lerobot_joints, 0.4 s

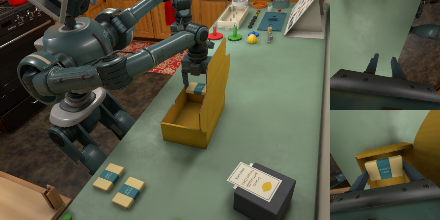R joints 102 -1 -94 64 -78 92 -28, 498 59 106, 0 0 -100, 100 5 0, 92. L joints 125 65 -109 121 -71 93 -35, 364 268 137, 1 0 -100, -100 -1 -1, 35. Torso joints 323. Base. Camera 817 -742 675, -41 68 -61, 90 43 -12
{"right_j1.pos": 102.0, "right_j2.pos": -1.0, "right_j3.pos": -94.0, "right_j4.pos": 64.1, "right_j5.pos": -77.6, "right_j6.pos": 91.6, "right_j7.pos": -28.1, "right_grip.pos": 84, "left_j1.pos": 125.4, "left_j2.pos": 64.8, "left_j3.pos": -109.3, "left_j4.pos": 121.4, "left_j5.pos": -71.0, "left_j6.pos": 93.3, "left_j7.pos": -34.9, "left_grip.pos": 32, "t1.pos": 323.0, "forward.pos": 0.0, "left.pos": 0.0, "turn_left.pos": 0.0}

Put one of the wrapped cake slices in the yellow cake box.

{"right_j1.pos": 95.6, "right_j2.pos": -0.9, "right_j3.pos": -97.8, "right_j4.pos": 65.1, "right_j5.pos": -81.8, "right_j6.pos": 85.4, "right_j7.pos": -27.6, "right_grip.pos": 82, "left_j1.pos": 125.4, "left_j2.pos": 64.8, "left_j3.pos": -109.3, "left_j4.pos": 121.4, "left_j5.pos": -71.0, "left_j6.pos": 93.3, "left_j7.pos": -34.9, "left_grip.pos": 32, "t1.pos": 323.0, "forward.pos": 0.0, "left.pos": -0.1, "turn_left.pos": 0.0}
